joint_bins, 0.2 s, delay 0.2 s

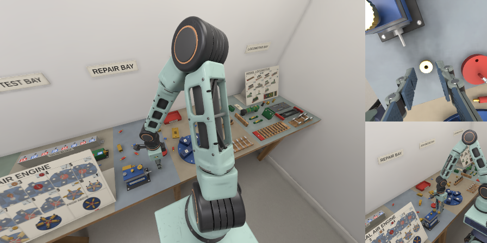R joints 16 33 38 136 -49 26 -21, 343 105 53, 0 0 -100, 100 -9 0, 37. Torso joints 425. Base. Camera -5 104 714, 65 -27 -71, -38 -92 0

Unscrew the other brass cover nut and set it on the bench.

153 101 156 122 172 149 115 68 128 128 128 128
